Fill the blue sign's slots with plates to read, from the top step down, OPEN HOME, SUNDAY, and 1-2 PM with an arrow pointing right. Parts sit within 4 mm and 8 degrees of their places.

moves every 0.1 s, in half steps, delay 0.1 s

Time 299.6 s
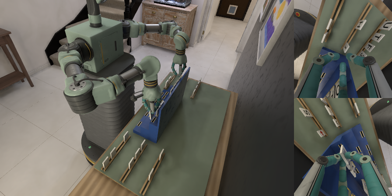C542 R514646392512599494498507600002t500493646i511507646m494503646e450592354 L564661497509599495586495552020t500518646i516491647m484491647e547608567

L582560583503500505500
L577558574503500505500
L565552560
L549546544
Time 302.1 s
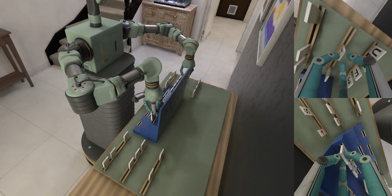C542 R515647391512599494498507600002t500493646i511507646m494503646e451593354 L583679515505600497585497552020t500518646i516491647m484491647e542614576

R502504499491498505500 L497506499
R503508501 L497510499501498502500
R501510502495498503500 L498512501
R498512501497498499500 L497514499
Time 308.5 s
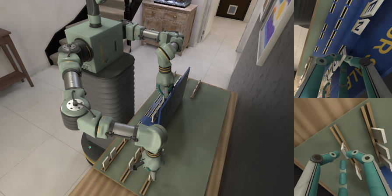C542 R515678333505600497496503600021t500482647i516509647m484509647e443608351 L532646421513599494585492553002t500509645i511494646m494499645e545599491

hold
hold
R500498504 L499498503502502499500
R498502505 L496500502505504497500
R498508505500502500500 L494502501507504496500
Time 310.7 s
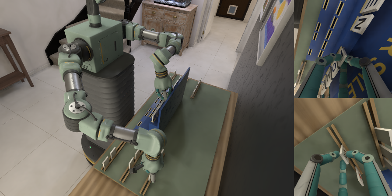C542 R515684333505600498497502600020t500482647i516509647m484509647e444612351 L532652419523597493584484551002t500509645i511494646m494498645e544600489

Rt500505500i495497500m505497500 Lt500502500i501499500m499499500
Rt500505500i495497500m505497500 Lt500503500i502499500m498498500
Rt500505500i499500500m505497500 Lt500503500i503498500m497498500
Rt500500499m506497499 Lt500506500i504497500m493494500
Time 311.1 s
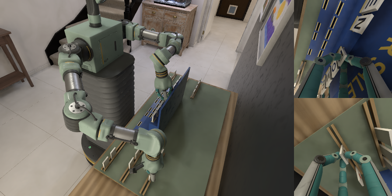C542 R515684333505600498497502600009t500488647i512507647m489506647e444612351 L533652419523597492584484551007t500511646i513493647m492498646e544600489

Rt500502499i496498498m503499498 Li504497500m493494501
Rt500506497i489493494m508496495 Lt500504501i501499500
Rt500511495i484490491m513493491 Li499500500
Rt500513493i481489488m517492489
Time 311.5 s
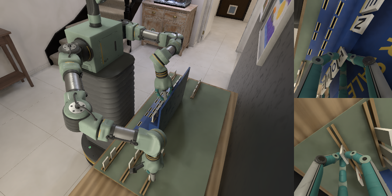C542 R515684333505600498497502600005t500490646i512507647m492503647e444612351 L533652419523597493584484551019t500517646i517490647m485492646e544600489

R497486504m516493490 L500486504
R498474505 L499472507m500499500
R495454512i482489489m515494491 L503454523
R487438523 L509446545
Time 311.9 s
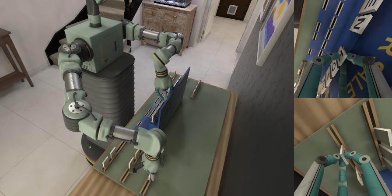C542 R514683333505600498497502600002t500492646i511507647m494502645e444611351 L533651420523597493584484551020t500518647i516491647m485492646e544599490

R470430546 L520448578499500503500
R453430573 L529458607
R442436599 L540470628500500504500
R439444615 L545482637503500505500
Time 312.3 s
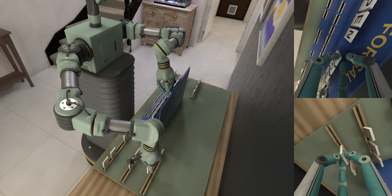C542 R511673339505600498497502600002t500492646i511506647m494502645e438606349 L535643429523597492584484551020t500518647i516491647m485491646e548594499

R443452626 L550490639503500505500
R451458631 L554498637503498505500
R462462636 L559502634501500506500
R472464638 L563508632502500508500
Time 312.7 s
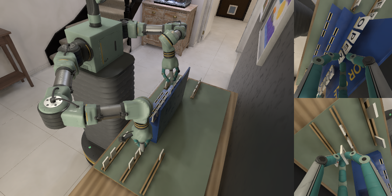C542 R502665358505600498497503600002t500492646i511506647m494502645e429602346 L543641451520598493585486551020t500518647i516491647m485491646e554594521

R486468642e545486512 L568512629502500508500
R496472643 L573516626504498507500
R507476644m515495491 L577522622504498507500
R518480643 L584526616504498507500
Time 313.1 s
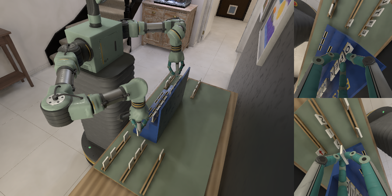C542 R499660380505600498497503600002t500492646i511506647m494502645e434600347 L554643472516599494585489551020t500518647i516491647m485491646e554596544

R531484640500500500500 L589534609502500508500
R539488638 L596542602501500506500
R548492635 L601548593501500506500
R555494634 L603554585503500505500
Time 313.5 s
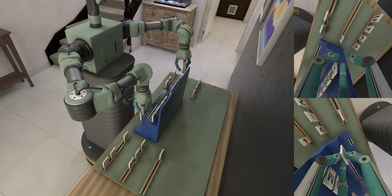C542 R503658402505600497497503600002t500492645i511507647m494502645e451600354 L568648490511599495585493551020t500518647i516491647m485491646e550599561

R560496631 L606558577503500505500
R562498628i482488488m515496491 L608562569502498504500
R566500626 L610564563502498504500
R569500624 L611566558502498504500
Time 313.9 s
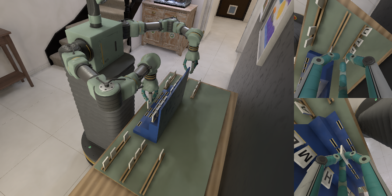C542 R513657424505600497497503600002t500492645i511506647m494502645e472600367 L585658503508600496586495551020t500518647i516491647m485491646e547603567

R571502623 L606566549502500504500
R574504619 L599566544
R574506612 L580560534
R571508602 L562552526
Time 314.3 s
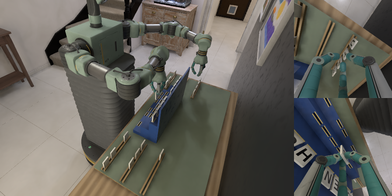C542 R525658444505600497497503600002t500492645i511506647m494502645e487601385 L603669512504600497585498552020t500518647i516491647m485491646e549607562

R563508582501500497500 L540540515500500500500
R554510562 L522528506
R541510537 L508516502
R528508519m515497492 L502508499
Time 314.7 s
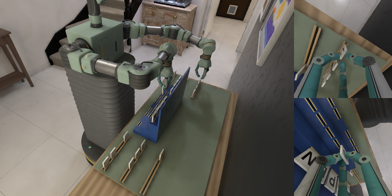C542 R536660459505600497498503600002t500492645i511506647m494502645e496602400 L612677515504600497586498552020t500518647i516491647m485491646e551611556

R517506507
hold
hold
R500498500
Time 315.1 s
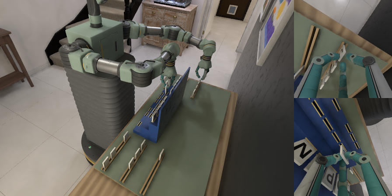C542 R540661461505600497498503600002t500492645i511506647m494502646e498603404 L613679515504600497586498552020t500518647i516491647m485491646e551612556

hold
R497498499
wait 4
R496498497 L494496497
R495498496
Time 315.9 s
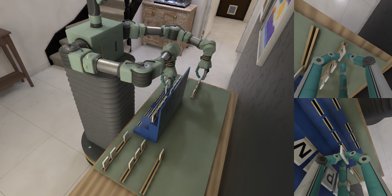C542 R541662461505600498497503600002t500492645i511506647m494502646e498603404 L613679515504600497586498552020t500518647i516491647m485491646e551612556

L494496497
hold
Ri481487487m515498492
hold
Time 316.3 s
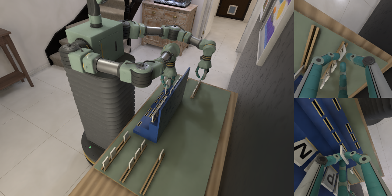C542 R541662461506600498497503600002t500492645i511506647m494502646e497603404 L613679515504600497585498552020t500518647i516491647m485491646e551612556

hold
hold
R496500497500498500500
R496504497500496500500
R496508497
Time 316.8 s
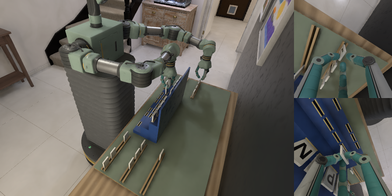C542 R541662461505600498497503600002t500492645i511506647m494502646e497603404 L613679515504600497585498552020t500518647i516491647m485491646e551612556

R496510497
R499512498
R499512498499500498500
R501510497498500496500
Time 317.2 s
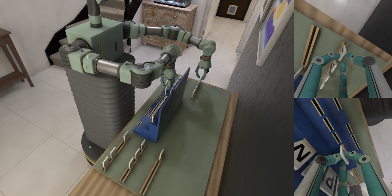C542 R541664461505600498496503600002t500492645i511506647m494502646e497604404 L613679515504600497585498552020t500518647i516491647m485491646e551612556

R501508497
R501508497498500496500
R501506497
R501504497
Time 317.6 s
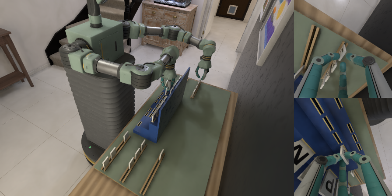C542 R541666460507600497496504600002t500492645i511506647m494502646e497605404 L612679515504600497585498552020t500518647i516491647m485491646e551612556

R499500498499500498500
hold
hold
Rt501510495m513497493
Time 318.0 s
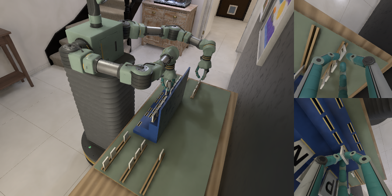C542 R541666460507600496496504600002t500492645i511506647m494502646e497605404 L612679515504600497586498552020t500518647i516491647m485491646e551612556

Rt500505498i491494495m507499497
Rt500499500i500500501m500501500
Rt500499500i501501500m499501500
Rt500497500i502501500m498502500
Rt500496500i503502499m497502500
Rt500493500i505503499m492505500
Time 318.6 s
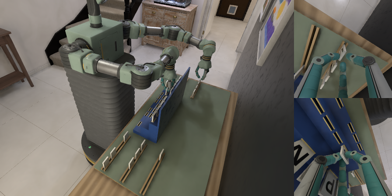C542 R542666460508600496496504600007t500490646i513508648m492503646e497605404 L613679515504600497586498552020t500518647i516491647m485491646e551612556

R497498499t500494500i504502499m493505500
Ri501500500
hold
Rm499501501
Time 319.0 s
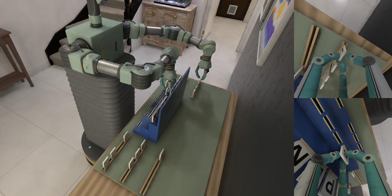C542 R542666460508600496496504600019t500483646i517510647m486508646e497605404 L613679515504600497586498552020t500518647i516491647m485491646e551612556

R495488498
R495472498
R486456487
R472450470
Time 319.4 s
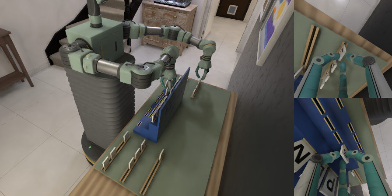C542 R541664460508600496496504600020t500483646i516509647m484509647e497605404 L613679515504600497586498552020t500518647i516491647m485491646e551612556

R452458442
R434472415
R420488395
R416498384
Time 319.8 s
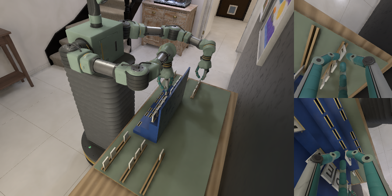C542 R534658451508600496496504600020t500483646i516509647m484509647e494600395 L613679515504600497585498552020t500518647i516491647m485491646e551612556

R414506378501500502500
R415508378
R417510377
R419510376501502502500
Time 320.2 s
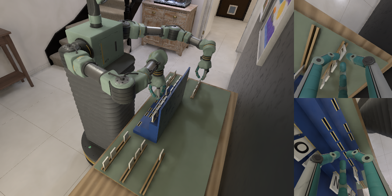C542 R521659431508600497496504600020t500483646i516509647m484509647e481601376 L612679515504600497586498552020t500518647i516491647m485491646e551612556

R422512374
R423514371
R427514369499500503500
R431516369499500503500
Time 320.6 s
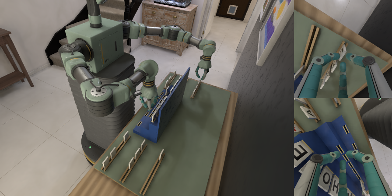C542 R509662411507600497497503600020t500483646i516509647m484509647e462602360 L612679515504600497586498552020t500518647i516491647m485491646e551612556

R436516366
R443518365501502502500
R448520362 L497496499
R452524362
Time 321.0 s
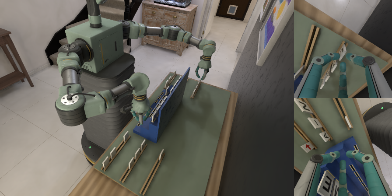C542 R499665389506600497497503600020t500483646i516509647m484509647e441603350 L612679515504600497586498552020t500518647i516491647m485491646e551612556

R460526360499500503500
R467528359
R474530364
R480532370
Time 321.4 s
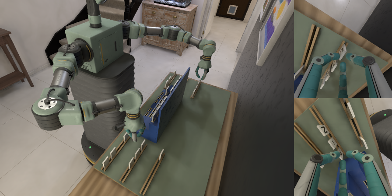C542 R494669366505600498497502600020t500483646i516509647m484509647e425604346 L612679515504600497586498552020t500518647i516491647m485491646e551612555

R484534390
R488532411
R493528440
R496524463
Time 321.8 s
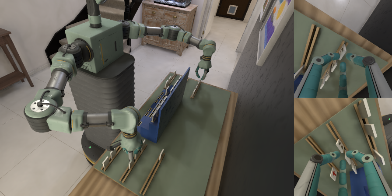C542 R491675349505600498497502600020t500483646i516509647m484509647e419606345 L612679514504600497586498552020t500518647i516491647m485491646e551612555

R498516480
R498510492
R499504498500502500500
hold
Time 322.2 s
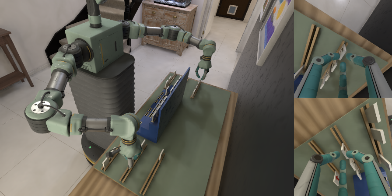C542 R491678345505600498497503600020t500483646i516509647m484509647e418607345 L612679515504600497586498552020t500518647i516491647m485491646e551612555

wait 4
R499498503
R500498504
hold
hold
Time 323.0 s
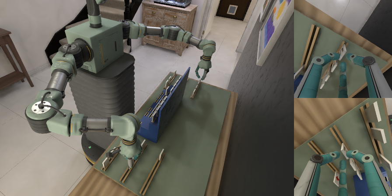C542 R491678345505600498498502600020t500483646i516509647m484509647e419608345 L612679515504600497585498552020t500518647i516491647m485491646e551612555

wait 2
R498500501
R499504503
R499508503
R499512503500498500500
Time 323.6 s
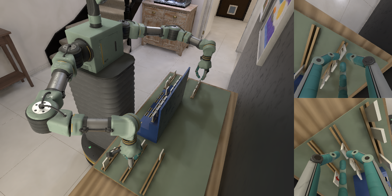C542 R491679345505600498498502600020t500483646i516509647m484509647e419608345 L612679515504600497586498552020t500518647i516491647m485491646e551612555

R499512503
R499512503
R499512503
R499514503
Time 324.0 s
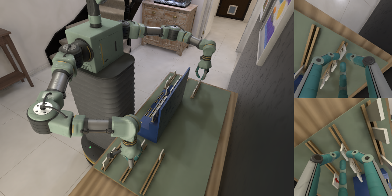C542 R492681346504600498497502600020t500483646i516509647m484509647e419609345 L612679515504600497586498552020t500518647i516491647m485491646e551612555

R498514501
R498510501
hold
hold
